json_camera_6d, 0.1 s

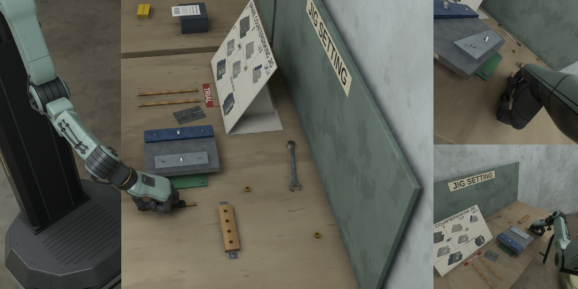R -172 186 1554, 1 72 70, 99 -9 8, 10, tips 22 35 128, 24 76 130, 8 52 86, -14 48 76. Base. Camera 1223, 0 -72 -70
{"arm": {"position": [-0.172, 0.186, 1.554], "rotation": [-0.126, -0.692, 0.711, 0.992, -0.094, 0.084], "gripper": 0.010, "thumb": [0.022, 0.035, 0.128], "index": [0.024, 0.076, 0.130], "middle": [0.008, 0.052, 0.086], "ring": [-0.014, 0.048, 0.076]}, "base": [0.000, 0.000, 0.000]}

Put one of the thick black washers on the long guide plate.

{"arm": {"position": [-0.172, 0.187, 1.555], "rotation": [-0.126, -0.692, 0.711, 0.992, -0.093, 0.085], "gripper": 0.000, "thumb": [0.022, 0.038, 0.127], "index": [0.025, 0.072, 0.129], "middle": [0.008, 0.052, 0.082], "ring": [-0.014, 0.048, 0.074]}, "base": [0.000, 0.000, 0.000]}
